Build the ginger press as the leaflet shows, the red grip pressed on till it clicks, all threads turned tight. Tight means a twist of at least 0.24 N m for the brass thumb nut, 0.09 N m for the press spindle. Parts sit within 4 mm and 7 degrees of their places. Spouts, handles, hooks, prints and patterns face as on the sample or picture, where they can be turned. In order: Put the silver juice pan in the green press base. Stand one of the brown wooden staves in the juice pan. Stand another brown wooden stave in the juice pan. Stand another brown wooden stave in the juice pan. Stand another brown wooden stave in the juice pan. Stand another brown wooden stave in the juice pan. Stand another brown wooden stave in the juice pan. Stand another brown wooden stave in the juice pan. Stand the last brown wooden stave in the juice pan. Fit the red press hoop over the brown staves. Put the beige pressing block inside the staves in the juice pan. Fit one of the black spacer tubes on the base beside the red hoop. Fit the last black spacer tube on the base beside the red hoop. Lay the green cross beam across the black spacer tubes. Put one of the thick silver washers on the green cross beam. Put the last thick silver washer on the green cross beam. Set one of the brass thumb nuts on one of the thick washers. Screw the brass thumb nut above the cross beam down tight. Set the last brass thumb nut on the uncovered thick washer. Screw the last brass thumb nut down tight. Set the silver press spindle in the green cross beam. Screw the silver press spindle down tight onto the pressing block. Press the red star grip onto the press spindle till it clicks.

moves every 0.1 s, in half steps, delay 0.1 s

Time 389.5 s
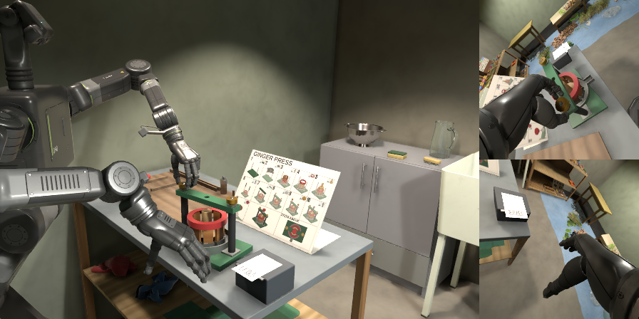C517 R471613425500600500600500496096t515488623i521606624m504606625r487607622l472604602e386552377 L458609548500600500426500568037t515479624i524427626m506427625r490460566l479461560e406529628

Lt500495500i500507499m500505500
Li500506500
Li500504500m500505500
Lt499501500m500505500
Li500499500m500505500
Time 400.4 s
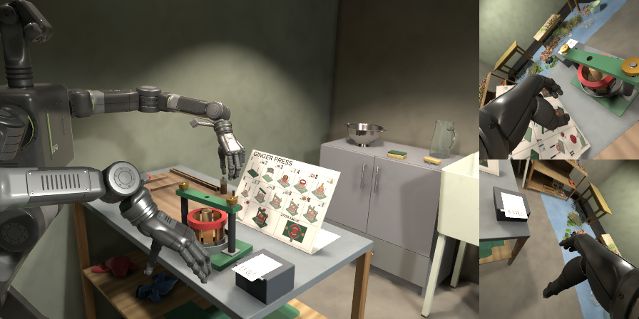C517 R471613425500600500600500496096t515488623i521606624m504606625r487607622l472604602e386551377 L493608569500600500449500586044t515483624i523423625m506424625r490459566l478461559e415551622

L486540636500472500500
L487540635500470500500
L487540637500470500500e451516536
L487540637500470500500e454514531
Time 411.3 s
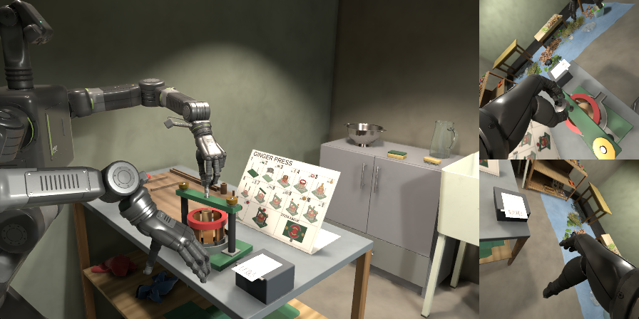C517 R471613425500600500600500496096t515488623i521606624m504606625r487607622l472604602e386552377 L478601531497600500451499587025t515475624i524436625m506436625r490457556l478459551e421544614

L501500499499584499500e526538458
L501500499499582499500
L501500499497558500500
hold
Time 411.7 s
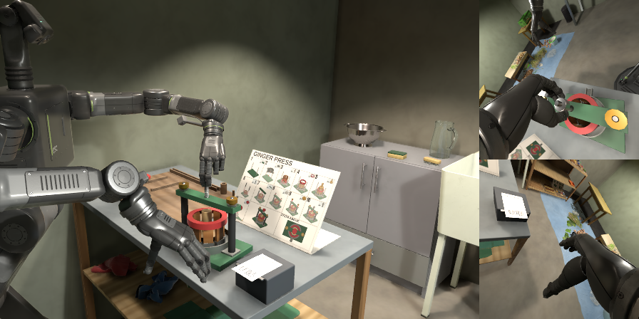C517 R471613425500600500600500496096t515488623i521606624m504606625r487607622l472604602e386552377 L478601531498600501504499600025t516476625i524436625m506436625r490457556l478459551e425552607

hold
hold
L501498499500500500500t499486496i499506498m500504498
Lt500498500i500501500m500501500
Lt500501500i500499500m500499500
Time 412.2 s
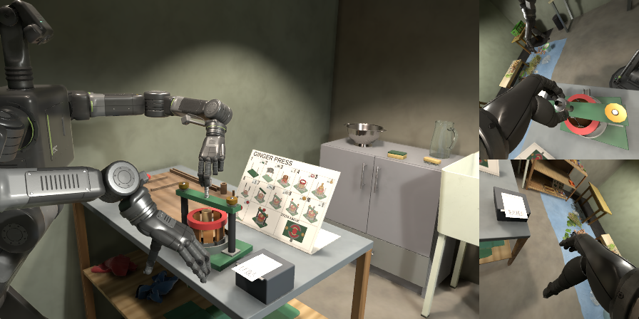C517 R471613425500600500600500496096t515488623i521606624m504606625r487607622l472604602e386552377 L478601531497600501510500599025t516476624i524436625m506436625r490457556l478459551e427553605

L500498500499494499500t500501500i500498500m500498500
L499498504500464497500t500501500i500498500m500497500
L496496507500428494500t499501500i500497500m500497500e470458554
L493496507500412494500t499503499i500494500m500494500r500501502l500501502e464442557
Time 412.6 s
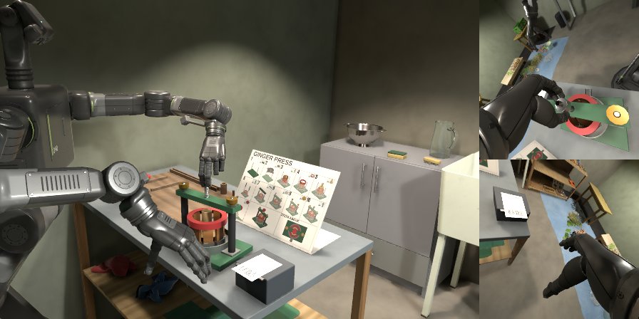C517 R471613425500600500600500496096t515488623i521606624m504606625r487607622l472604602e386552377 L478602531498600501502499600030t517479625i524434625m506434625r490457556l478459551e426553607

L493494504498416496500t499502499m500494500r500503503l501503503e473438537
L496498502497422500500t499500500r500502506l500502505e485440513
L500496500497426500500i499498500r500501504l500501503
L499498499499424501500r500500503l500500502e498474496
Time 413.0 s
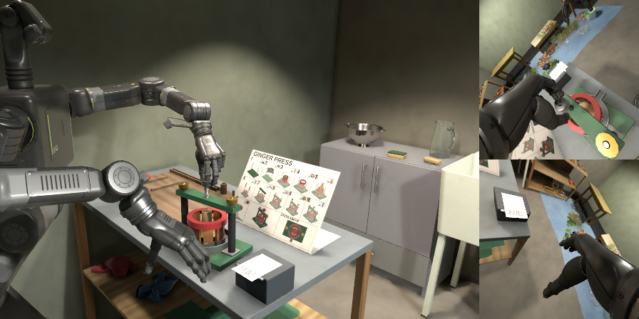C517 R471613425500600500600500496096t515488623i521606624m504606625r487607622l472604602e386552377 L478601532500600500447500585038t516481624i524428625m506428625r490460560l479461554e420541615

L497498500500424500500r500500502l501500502e506518497
L499498501500416500500r500500502e517552488
L502498504500402500500r500500502
L506500508500408500500r500500502l500500502
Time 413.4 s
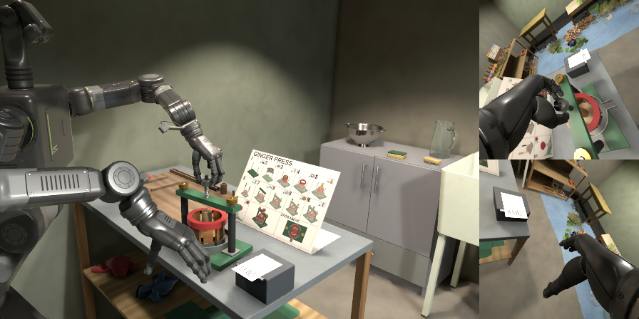C517 R471613425500600500600500496096t515488623i521606624m504606625r487607622l472604602e386551377 L477601532500600500412500547037t515480625i523427625m506427625r490460563l479461557e421541614

L519496518500444497500r500500502
L529500525
L534502525r500500501
L536502515t500495499
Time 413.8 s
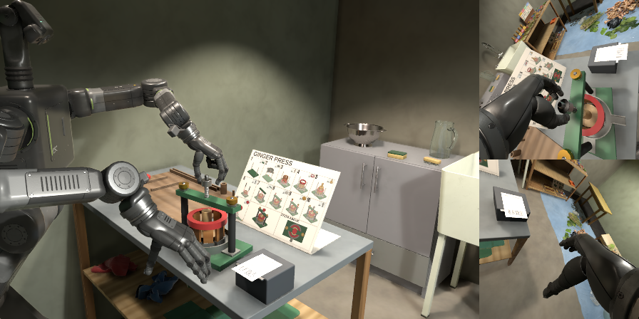C517 R471613425500600500600500496096t515488623i521606624m504606625r487607622l472604602e386552377 L481601534500600500400500507041t515484625i523427625m506427625r490460565l478461559e424544609

L537502499t501493499
L532502484t502492499
L523502470t504494499
L508502463t505495500
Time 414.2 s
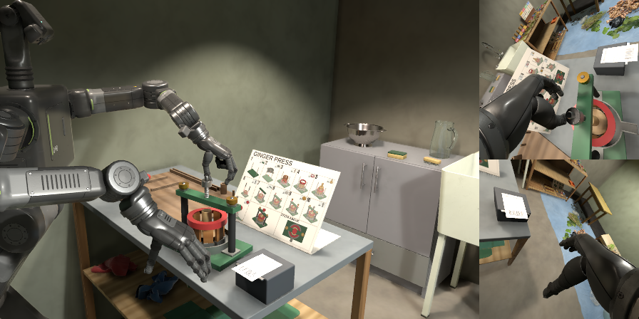C517 R471613426500600500600500496096t515488623i521606624m504606625r487607622l472604602e386552377 L488602535500600500400500507038t511480624i523427625m506427625r490460566l478461559e425545607

L491502461t506499500
L478502468t505502501
L467502480t503505501
L462504494t501506501
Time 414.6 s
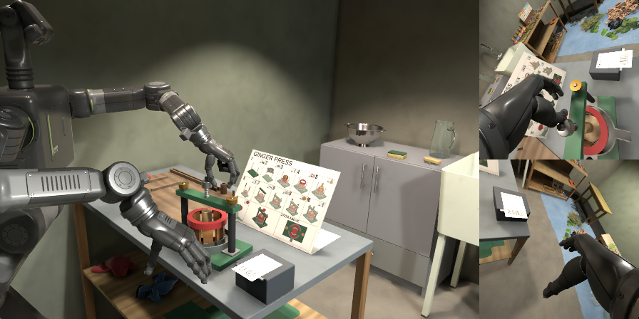C517 R471613425500600500600500496096t515488623i521606624m504606625r487607622l472604602e386552377 L488602528501600500400501507030t517473623i523427625m506427625r490460566l478461559e428545602

L461504507t499507501
L468504519t498507501
L477502530t497505501
L488502536t495504500
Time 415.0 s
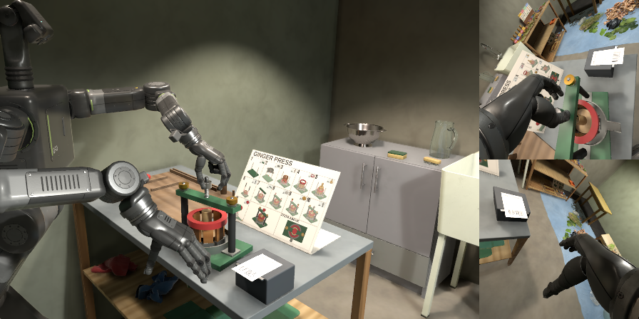C517 R471613425500600500600500496096t515488623i521606624m504606625r487607622l472604602e386552377 L481603528501600500400501507036t520478624i523427625m506427625r490460566l478461559e427546604

L502502538
L518500534t495499499
L529500525t497496500
L534500511t498495500e504496493
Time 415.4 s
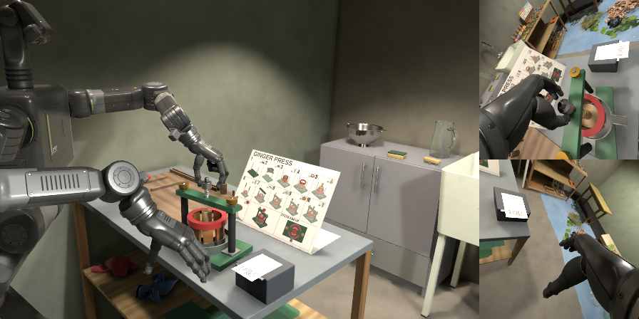C517 R471613425500600500600500496096t515488623i521606624m504606625r487607622l472604602e386552377 L481604535500600500400500507042t515484625i523427625m506427625r490460566l478461559e424547609

L534502496t500494500
L529502484t502495500
L519502474500500500500t503496500
L506500464t506497500
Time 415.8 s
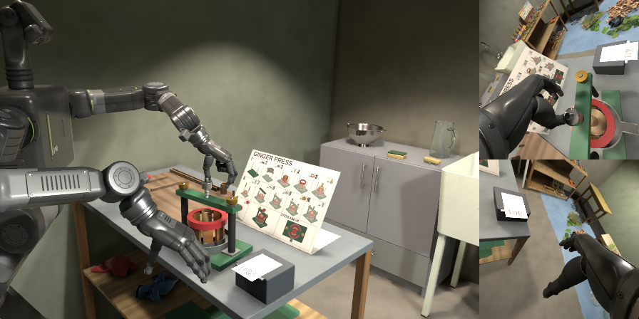C517 R471613425500600500600500496096t515488623i521606624m504606625r487607622l472604602e386552377 L488605535500600500400500507038t509480624i523427625m506427625r490460566l478461559e426547607

L491502461t507500500
L477502467t507504500
L464502477t506507501
L459502491t503509501
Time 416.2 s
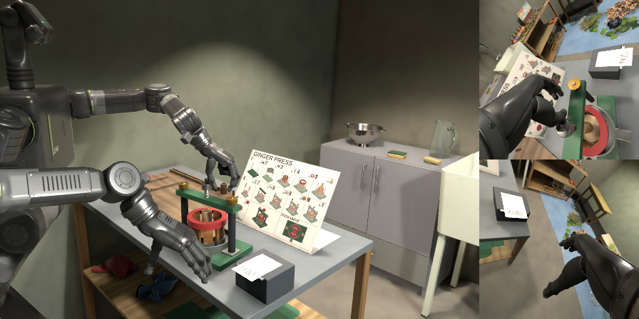C517 R472613425500600500600501496096t515488623i521606624m504606625r487607622l472604602e386552377 L488605528500600500400500507029t515472623i523427625m506427625r490460566l478461559e428547602

L459504508t500509501
L467504521t499506501e489496523
L477502530t497502500e488496524
L489500534t496500500e486496526
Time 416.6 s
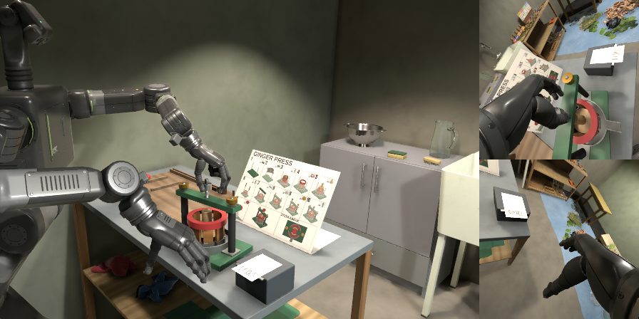C517 R471613425500600500600500496096t515488623i521606624m504606625r487607622l472604602e386552377 L481606529500600500400500507040t519482625i523427625m506427625r490460566l478461559e426547605

L502502535t495498500e486502526
L516500532t496496500e492500514
L527502526t496494500e496504507
L534500513t498493499e503498494
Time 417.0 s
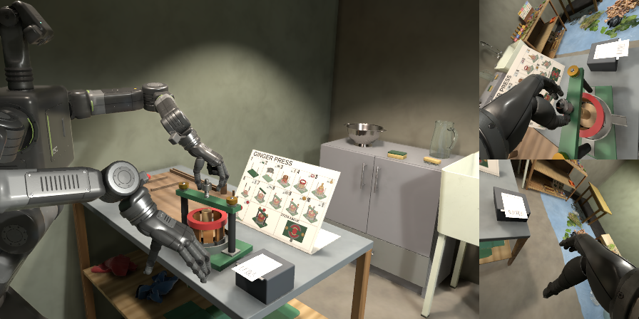C517 R471613425500600500600500496096t515488623i521606624m504606625r487607622l472604602e386552377 L481607534500600500400500507042t515485625i523427625m506427625r490460566l478461559e425547609

L535502498t500493499e511500480
L529504484t502494499
L519504471t503496500
L506502464t506497500
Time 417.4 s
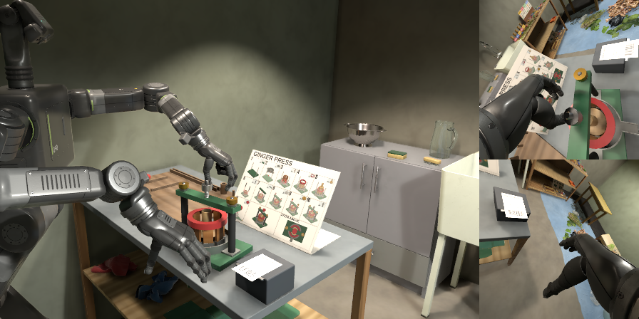C517 R471613425500600500600500496096t515488623i521606624m504606625r487607622l472604602e386551377 L488607535500600500400500507036t509479624i523427625m506427625r490460566l478461559e426547607

L492504459t508500501
L477506464t509504501
L464508474t508508502
L456508491t506510502
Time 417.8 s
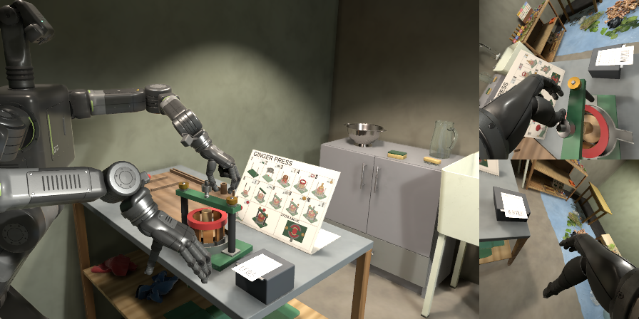C517 R472613425499600500600501496096t515488623i521606624m504606625r487607622l472604602e386551377 L489607528500600500400500507028t514470623i523427625m506427625r490460566l478461559e428548601

L456506508t502510501
L465504522t500507500
L477502530t497502500
L485502527t495500500
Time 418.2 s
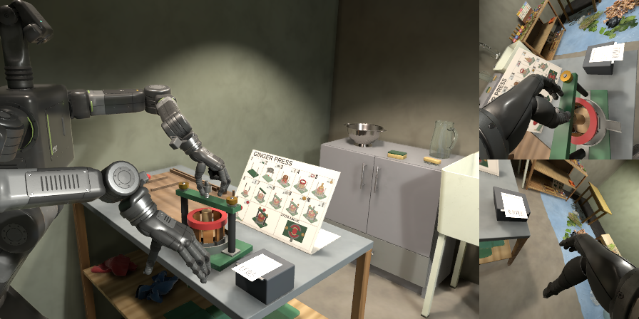C517 R471613425500600500600500496096t515488623i521606624m504606625r487607622l472604602e386552377 L481608528500600500400500507039t520481625i523427625m506427625r490460566l478461559e427549604

Lt494498500
L497498506t495496500
hold
Lt498495499
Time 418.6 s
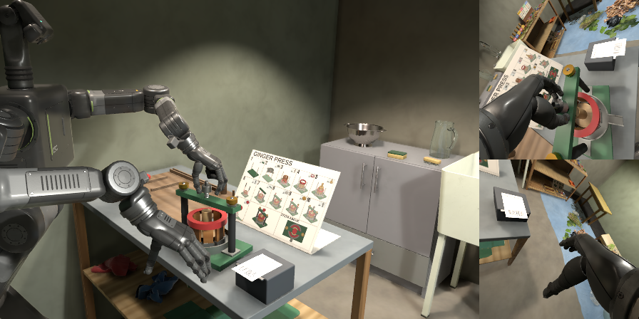C517 R471613425500600500600500496096t515488623i521606624m504606625r487607622l472604602e386551377 L479609531500600500400500507040t515482625i523427625m506427625r490460566l478461559e426549607

L502496504
L506488514t499495499e496484507
L515480525t499495499e492480514
L523480528t499494499e495486509
L532490519t500492499
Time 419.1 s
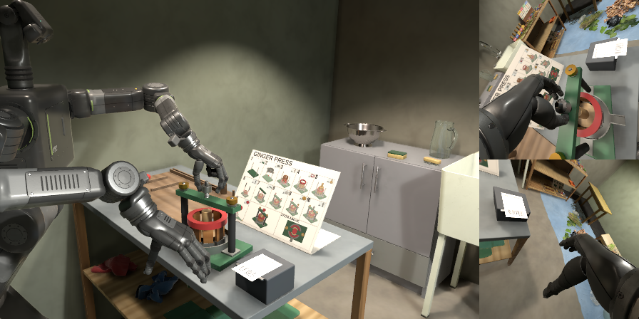C517 R471613425500600500600500496096t515488623i521606624m504606625r487607622l472604602e386552377 L480607534500600500400500507041t513483625i523427625m506427625r490460566l478461559e425547608

L535496503
L534500491t503494500
L525502477t503499500
L513500469
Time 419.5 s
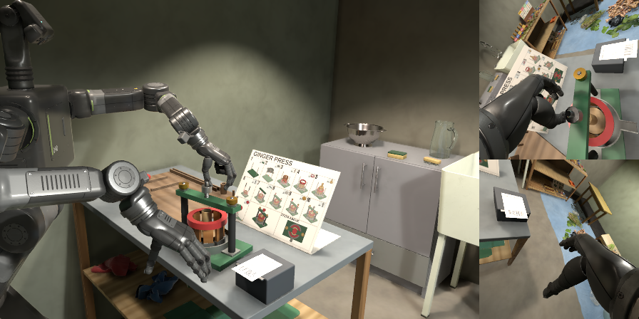C517 R471613425500600500600500496096t515488623i521606624m504606625r487607622l472604602e386552377 L487606535500600500400500507034t511476624i523427625m506427625r490460566l478461559e425547607

L499502463t505502501
L485502466t505505501
L473502474t505506501
L463502484t503508501
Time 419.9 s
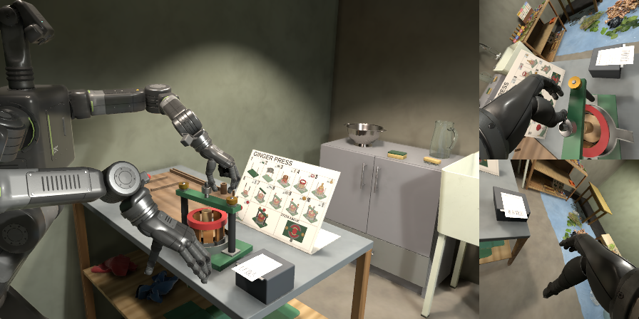C517 R471613425500600500600500496096t515488623i521606624m504606625r487607622l472604602e386552377 L489607529500600500400500507031t515473624i523427625m506427625r490460566l478461559e428548602

L459502499t501508501
L462502514t499507501e492496517
L472500526t498502500e488492524
L482500533t496500500
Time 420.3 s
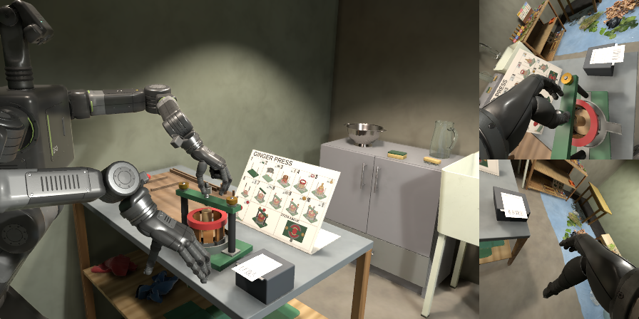C517 R471613425500600500600500496096t515488623i521606624m504606625r487607622l472604602e386552377 L482607527500600500400500507038t519480625i523427625m506427625r490460566l478461559e428548603

L495500537t495498500
L508502538
L523500531t496496499
L532500519t497494499
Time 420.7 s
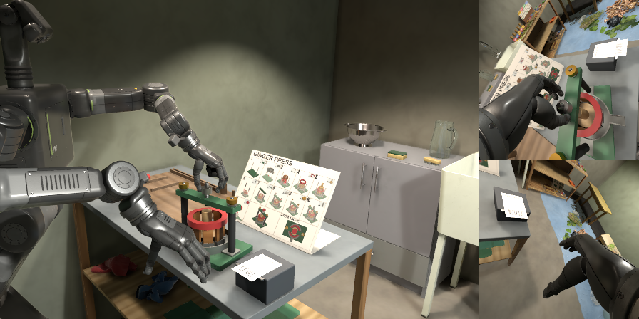C517 R471613425500600500600500496096t515488623i521606624m504606625r487607622l472604602e386551377 L480608534500600500400500507042t515484625i523427625m506427625r490460566l478461559e425548609

L535500503t499494499
L532500489t501494499
L525500477t502497500
L513500469t504498500
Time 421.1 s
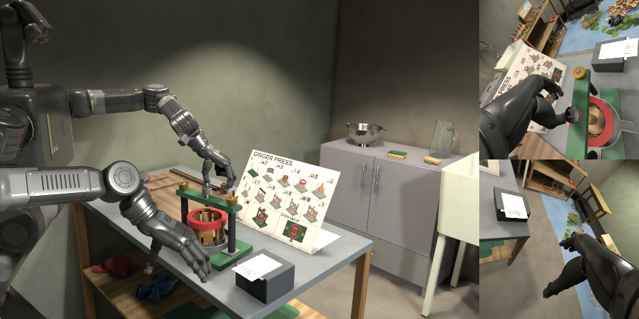C517 R471613425500600500600500496096t515488623i521606624m504606625r487607622l472604602e386551377 L487608535500600500400500507037t510479624i523427625m506427625r490460566l478461559e425548607

L499500463t506501501
L485500464t507503501e514496471
L471500472t506506501
L463500484t504507501
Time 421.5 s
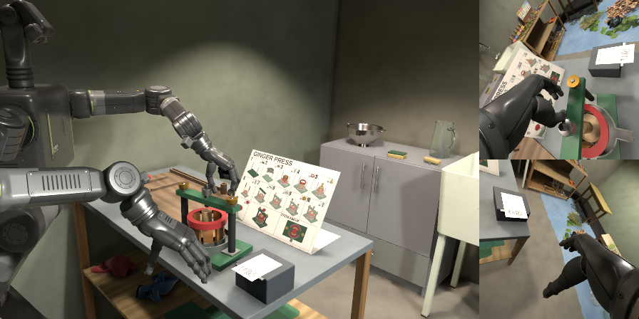C517 R472613425500600500600501496096t515488623i521606624m504606625r487607622l472604602e386551377 L489609529500600500400500507031t514473623i523427625m506427625r490460566l478461559e428549602

L460500501t501508501
L464502515t499507501
L472502526t498502500
L481502532t496500500
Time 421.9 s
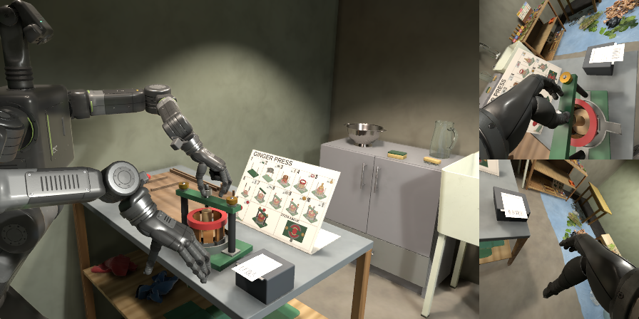C517 R471613425500600500600500496096t515488623i521606624m504606625r487607622l472604602e386552377 L482609527500600500400500507038t519481625i523427625m506427625r490460566l478461559e428549603

L491498524t496498500
L496498513t496497499
Lt497496499
Lt498496499
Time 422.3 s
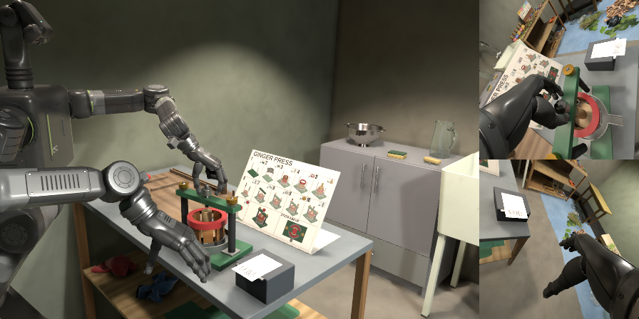C517 R471613425500600500600500496096t515488623i521606624m504606625r487607622l472604602e386552377 L479609532500600500400500507040t515482625i523427625m506427625r490460566l478461559e426549607

Lt498495500
L503498508
L509496520t499494500
L518496528
L527496526t500493499
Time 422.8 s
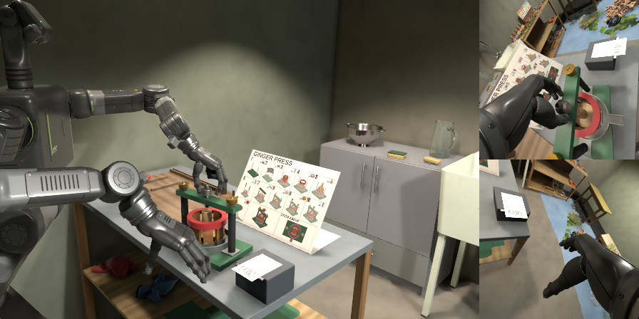C517 R471613425500600500600500496096t515488623i521606624m504606625r487607622l472604602e386552377 L480609533500600500400500507040t514482625i523427625m506427625r490460566l478461559e425549608

L534498513t501492499e504496493
L535500498e511492480
L531500482t503495499e515498473
L521498473
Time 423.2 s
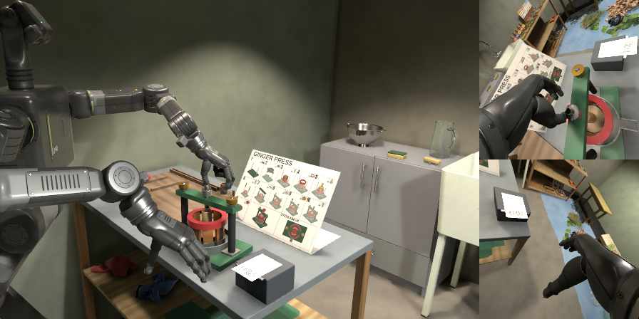C517 R471613426500600500600500496096t515488623i521606624m504606625r487607622l472604602e386552377 L486609536500600500400500507034t512476624i523427625m506427625r490460566l478461559e425548608

L506500467t504500500
L494500466t505503501
L481502471t504505501
L468502478t503506501
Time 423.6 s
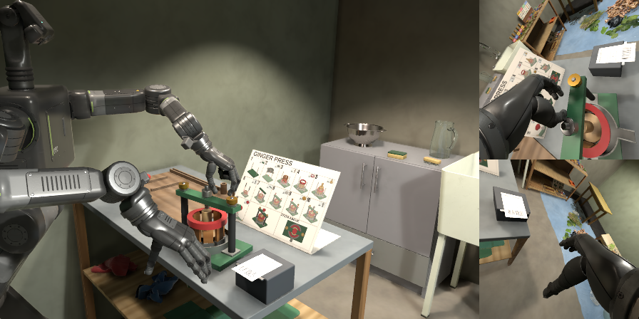C517 R471613425500600500600500496096t515488623i521606624m504606625r487607622l472604602e386552377 L489609530500600500400500507031t514473623i523427625m506427625r490460566l478461559e428549602

L463502490t502507501
L460502504t500508501
L466500518t498507501
L475500529t497505500
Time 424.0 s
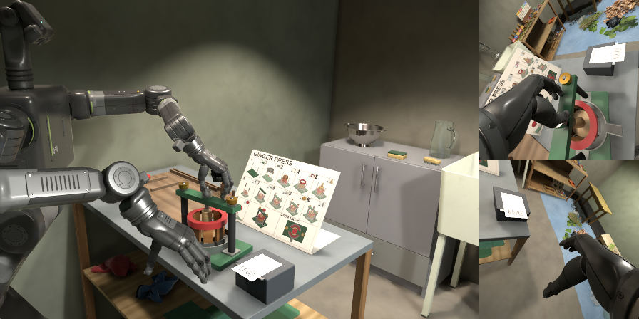C517 R471613425500600500600500496096t515488623i521606624m504606625r487607622l472604602e386552377 L483610527500600500400500507036t519478624i523427625m506427625r490460566l478461559e428549602

L487500534t497502500e486492526
L499500538t496499500
L505498532t497497500
L499500524t497496500
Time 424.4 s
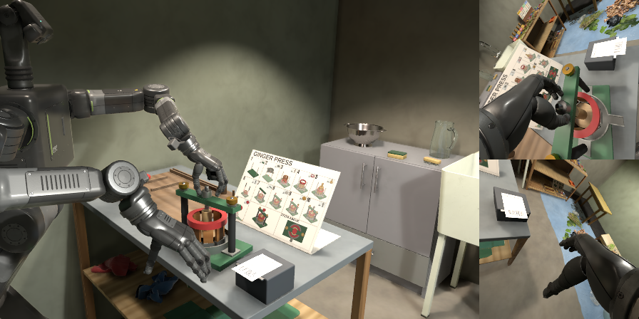C517 R471613425500600500600500496096t515488623i521606624m504606625r487607622l472604602e386551377 L480610532500600500400500507042t516484625i523427625m506427625r490460566l478461559e425548608

L489498506t499495499
L483498483
L484498473500480500500t501499500
L490498482500438500500e533502437
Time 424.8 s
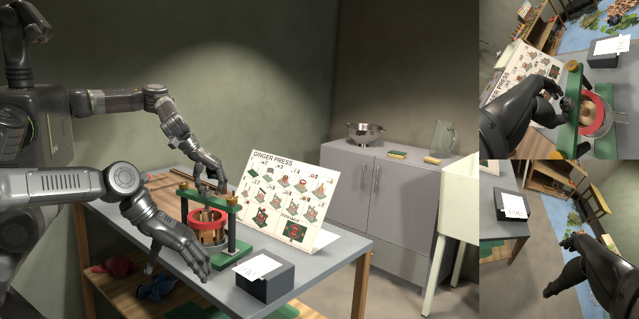C517 R471613425500600500600500496096t515488623i521606624m504606625r487607622l472604602e386551377 L479610534500600500400500507037t514479624i523427625m506427625r490460566l478461559e424549609

L496496493500422500500e531502436
L497498500500448500500
hold
hold
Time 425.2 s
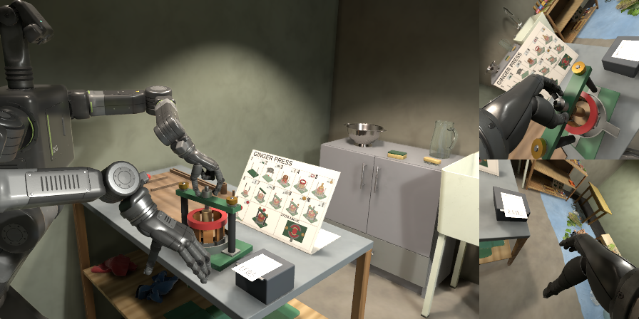C517 R471613425500600500600500496096t515488623i521606624m504606625r487607622l472604602e386551377 L478610531500600500405500468037t515480625i523427625m506427625r490460566l478461559e429550599

hold
hold
hold
L500496500500476500500
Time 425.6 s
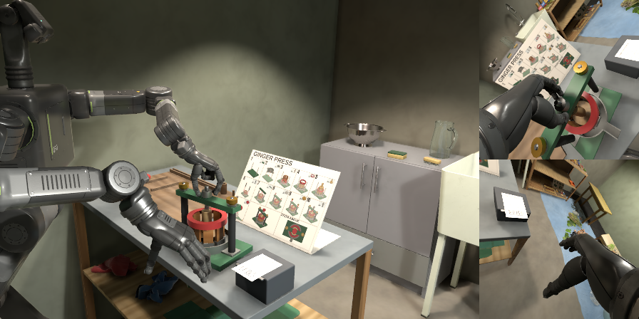C517 R471613426500600500600500496096t515488623i521606624m504606625r487607622l472604602e386551377 L478610532500600500405500468037t515480625i523427625m506427625r490460566l478461559e429550599

L499496501500456500500
L499498501500462500500
hold
hold
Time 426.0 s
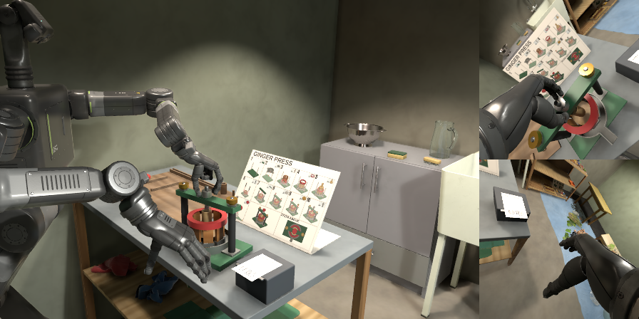C517 R471613425500600500600500496096t515488623i521606624m504606625r487607622l472604602e386551377 L478610532500600500414500449037t515480625i523427625m506427625r490460566l478461559e431551594

hold
hold
hold
L497498503
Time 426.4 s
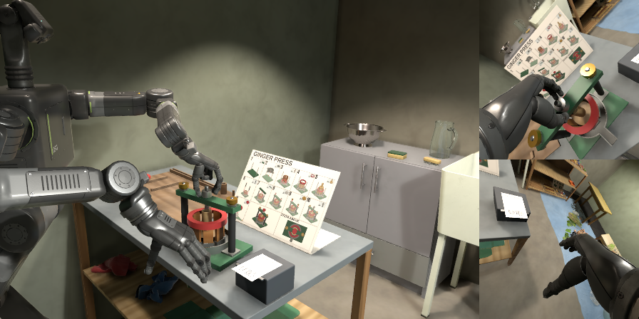C517 R471613425500600500600500496096t515488623i521606624m504606625r487607622l472604602e386551377 L478610532500600500414500448037t515480625i523427625m506427625r490460566l478461559e431551594

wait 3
Lt500495500i500505500m500504500
hold
L497498500t500495500m500504500
L497498500500502500500t501500500i500505500m500504500
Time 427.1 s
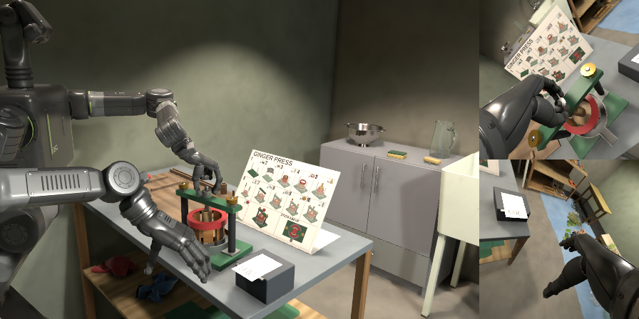C517 R471613425500600500600500496096t515488623i521606624m504606625r487607622l472604602e386551377 L478610532500600500414500448031t515477625i523431625m506430625r490460566l478461559e431551594

L499498501500524500500m500504500
L497498503500548500500t500501500i501500500m500504500e487488537
L497498503500562500500t500492498i500503499m500502499
L496498502499564499500t501483496i499506498m500504498r500500497l501499498
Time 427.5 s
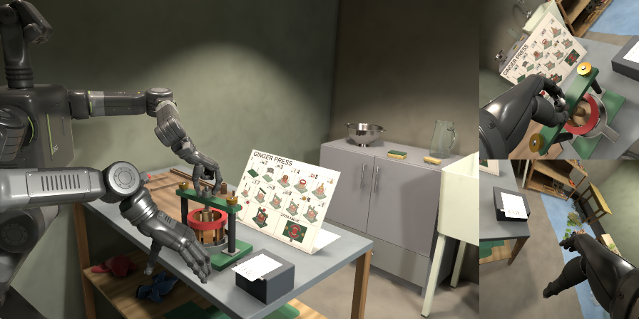C517 R471613425500600500600500496096t515488623i521606624m504606625r487607622l472604602e386551377 L478610532500600500408500462028t515477625i524433626m506434625r490460566l478461559e430550598

L497498500499564499500t501481495i499508498m500506497
L499498501499564499500t501486497i499507498m500505498r500500497l501499497e477492544
L499498501500564500500m500506498r500500497
L499498501500564500500r500500497l500500498
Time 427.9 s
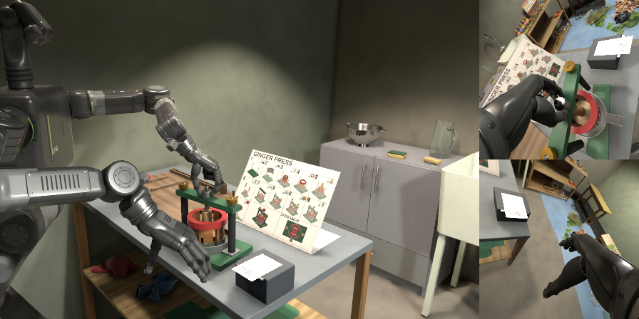C517 R471613425500600500600500496096t515488623i521606624m504606625r487607622l472604602e386552377 L477611532500600500400500505025t515474624i524433625m506434625r490460563l479460557e425549607

L499498501500564500500r500500497l500500498
L499498501499564499500
L499498501499564499500r500499497l500499498e485490522
L499498501500566500500
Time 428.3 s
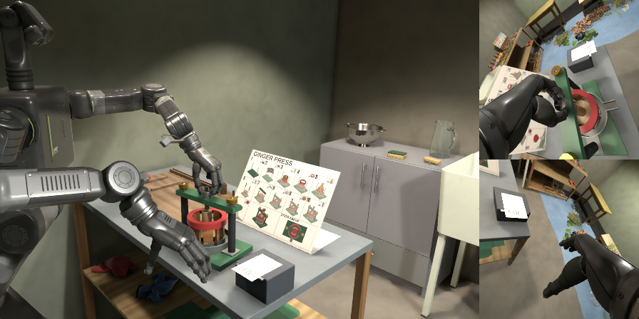C517 R471613425500600500600500496096t515488623i521606624m504606625r487607622l472604602e386552377 L478611532500600500412500547025t515474624i524434625m506434625r490460560l479460555e422548614

L499496501500566500500
L499498501500564500500t502484496i499508498m500507498r500499498l500499498
L497498503499564499500t502482495i498509498m500507497
L497498503499566499500t502481495m500508497
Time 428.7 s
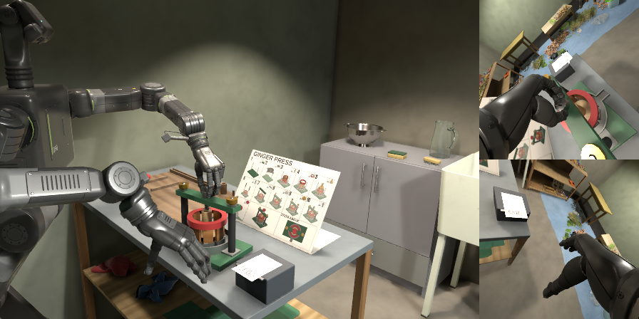C517 R471613425500600500600500496096t515488623i521606624m504606625r487607622l472604602e386551377 L478611532500600500440500580025t515474624i524434625m506434625r490459558l478459553e420548615

L497498500500566500500t501480494i498510497r499499499l500500499
L497498500500566500500
L497496500500566500500r499499499
L496496502500562500500
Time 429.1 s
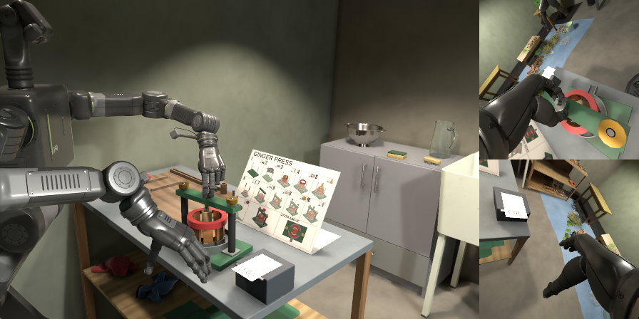C517 R471613425500600500600500496096t515488623i521606624m504606625r487607622l472604602e386551377 L478611532500600500481500598025t516473624i523433625m506434625r490458556l478458551e423556612

L496496502500540500500
L496496502499518499500
hold
Lt498481494r500499500
